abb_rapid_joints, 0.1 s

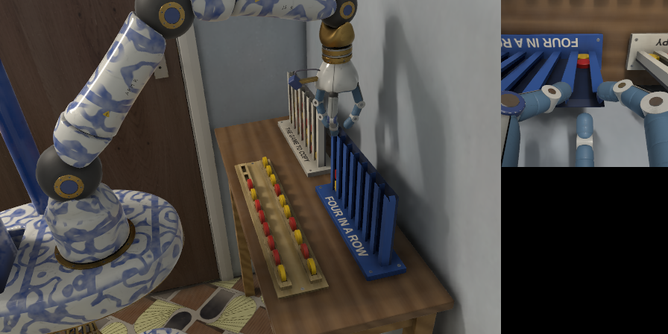R joints -6 36 5 70 -3 74 -49, 604 86 959, 1 0 -100, 50 86 1, 31, tips 0 -23 146, 20 12 146, -21 12 146. Torso joints 450. Base. Camera 287 -728 1425, 12 83 -54, 98 -20 -9
MoveAbsJ [-6.1,35.7,4.9,70.1,-3.1,73.6,-48.7], vmax, fine, tool0;
g_MoveTo 31.1;
Set_thumb [0.0,-23.4,146.2];
Set_index [20.2,11.5,146.4];
Set_middle [-20.6,12.2,146.1];
Set_torso [450.4];
Set_base [0.0,0.0,0.0];

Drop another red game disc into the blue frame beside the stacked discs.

MoveAbsJ [-6.9,30.8,5.2,76.5,-2.9,72.1,-47.5], vmax, fine, tool0;
g_MoveTo 31.5;
Set_thumb [0.0,-23.6,146.2];
Set_index [20.6,11.9,146.8];
Set_middle [-20.8,12.1,146.1];
Set_base [0.2,0.0,0.0];
